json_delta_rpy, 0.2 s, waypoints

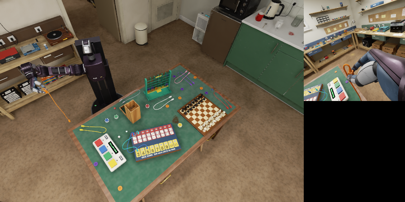R 519 -320 563, 45 69 -57, 84 -54 1, 1, tips 13 29 104, 13 49 106, 5 37 55, -9 35 49, -18 35 44. Base. Camera 1446 153 1472, -56 18 -81, 30 95 0

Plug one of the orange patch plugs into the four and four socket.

{"arm": {"position": {"x": -34.7, "y": -29.0, "z": 0.5}, "rotation": {"roll": 2.2, "pitch": -1.1, "yaw": -0.2}, "grip": 0.00, "thumb": {"thumb_x": 1.5, "thumb_y": 6.1, "thumb_z": -1.9}, "index": {"index_x": 1.1, "index_y": -7.1, "index_z": -2.0}, "middle": {"middle_x": 0.0, "middle_y": 0.0, "middle_z": 0.1}, "ring": {"ring_x": -0.1, "ring_y": 0.0, "ring_z": 0.0}, "little": {"little_x": -0.2, "little_y": -0.1, "little_z": 0.1}}, "base": {"forward": 0.1, "left": 0.0, "turn_left": 0.0}}
